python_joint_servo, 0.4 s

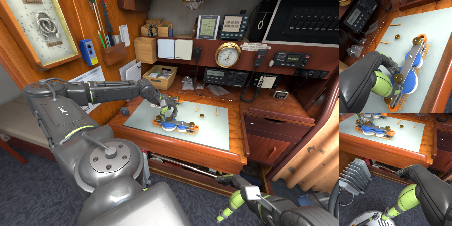R joints 24 -6 -44 119 -146 101 -145, 281 141 64, -42 30 -86, 73 67 -12, 96, tips 15 -12 123, 21 106 124, 4 106 125, -13 107 122, -28 104 102. L joints 80 113 -90 113 84 -42 9, 332 537 73, 0 0 -100, -99 -10 0, 30, tips 14 -25 124, 23 -69 125, 7 -70 125, -10 -40 64, -22 -40 56. Torso joints 348. Base. Head 59 38. Camera 63 78 528, 40 67 -62, 86 -51 0
right.servo_j([0.421, -0.112, -0.772, 2.086, -2.548, 1.758, -2.522])
right.gripper.move(0.096)
right.move_thumb(0.015, -0.012, 0.123)
right.move_index(0.021, 0.106, 0.124)
right.move_middle(0.004, 0.106, 0.125)
right.move_ring(-0.013, 0.107, 0.122)
right.move_little(-0.028, 0.104, 0.102)
left.servo_j([1.390, 1.965, -1.577, 1.970, 1.471, -0.741, 0.156])
left.gripper.move(0.030)
left.move_thumb(0.014, -0.025, 0.124)
left.move_index(0.023, -0.069, 0.125)
left.move_middle(0.007, -0.070, 0.125)
left.move_ring(-0.010, -0.040, 0.064)
left.move_little(-0.022, -0.040, 0.056)
torso.move(0.348)
base.move(0.000, 0.000, 0.000)
head.move(1.037, 0.672)

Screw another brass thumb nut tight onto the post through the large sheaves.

right.servo_j([0.419, -0.111, -0.773, 2.084, -2.549, 1.756, -2.524])
left.servo_j([1.402, 1.898, -1.576, 2.130, 0.944, -1.068, 1.135])
left.move_thumb(0.015, -0.024, 0.124)
left.move_index(0.023, -0.068, 0.125)
left.move_middle(0.007, -0.069, 0.125)
left.move_ring(-0.010, -0.040, 0.066)
left.move_little(-0.021, -0.039, 0.060)
